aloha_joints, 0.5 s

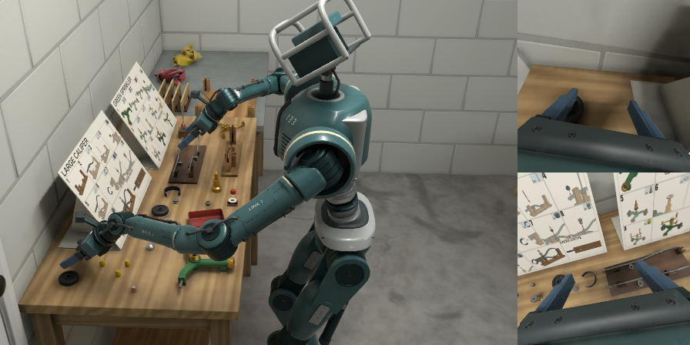R joints 47 70 -52 133 38 -76 -116, 470 -287 183, 70 -6 -71, -8 -100 1, 110. L joints 57 25 -64 58 36 -36 -149, 728 192 49, 77 -14 -63, -18 -98 0, 91. Torso joints 439. Base. Camera 156 1522 1111, 3 -86 -51, -100 -4 1
[1.001, 0.435, -1.113, 1.006, 0.630, -0.622, -2.607, 0.82, 0.813, 1.224, -0.905, 2.316, 0.663, -1.320, -2.021, 1.00, 0.439, 0.000, 0.000, 0.000]

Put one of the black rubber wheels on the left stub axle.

[0.992, 0.499, -1.073, 1.055, 0.536, -0.699, -2.469, 0.82, 0.813, 1.224, -0.905, 2.316, 0.663, -1.319, -2.021, 1.00, 0.439, 0.000, 0.000, 0.000]
